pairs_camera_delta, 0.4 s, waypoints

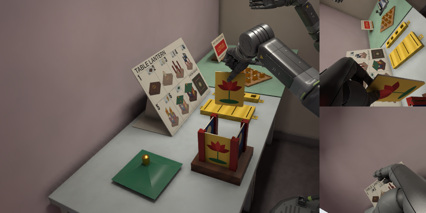R 495 -507 1275, -62 41 -67, -78 -27 56, 96, tips 15 -12 123, 21 106 124, 4 106 125, -13 107 122, -28 104 102. L 246 -102 935, -32 69 65, -31 58 -76, 0, tips 15 -40 124, 16 -53 125, 6 -45 63, -10 -43 56, -22 -42 51. Base. Camera 725, -9 -87 -49

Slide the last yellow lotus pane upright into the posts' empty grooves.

R: position x=+0 y=+0 z=+0 rotation rx=+0.0 ry=+0.1 rz=+0.1 | L: position x=+3 y=+32 z=+1 rotation rx=+1.8 ry=+6.7 rz=+4.1 thumb thumb_x=+1 thumb_y=-10 thumb_z=-3 index index_x=+2 index_y=+11 index_z=-5 middle middle_x=+0 middle_y=+0 middle_z=+1 ring ring_x=+0 ring_y=+0 ring_z=+0 little little_x=+0 little_y=+0 little_z=+0 | base forward=+0 left=+1 turn_left=+0.0
